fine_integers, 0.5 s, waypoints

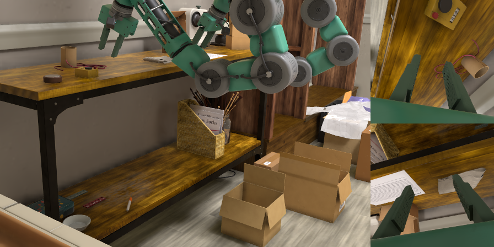R 419 -126 842, 53 1 -85, -1 100 0, 70. L 481 301 849, 44 0 -90, 88 21 43, 40. Base. Camera -506 1274 1024, 55 -79 -28, -82 -58 3
41916,-12586,84162,-81,25879,59,7008,48124,30103,84904,17313,21498,3983,4008,0,0,0

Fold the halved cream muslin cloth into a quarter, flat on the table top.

done
